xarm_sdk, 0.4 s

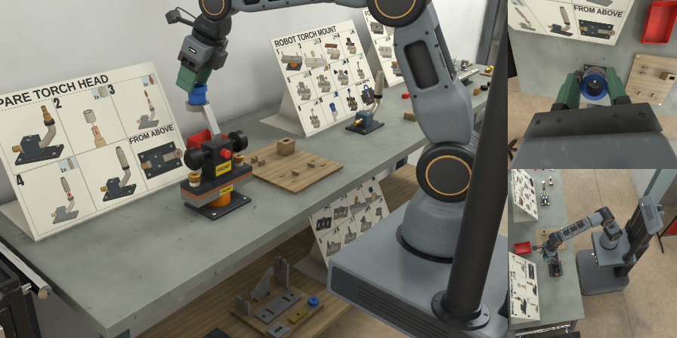R 575 170 278, 39 12 -91, 29 -96 0, 45. Base. Camera -271 879 616, 61 -65 -45, -73 -69 1
arm.set_servo_cartesian([575.3, 169.8, 278.1, -179.9, -24.0, 17.1])
arm.set_gripper_position(405)
base.move(0.0, 0.0, 0.0)

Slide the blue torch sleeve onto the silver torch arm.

arm.set_servo_cartesian([575.6, 170.2, 269.2, -179.9, -24.0, 17.1])
arm.set_gripper_position(315)
base.move(0.1, 0.0, 0.0)
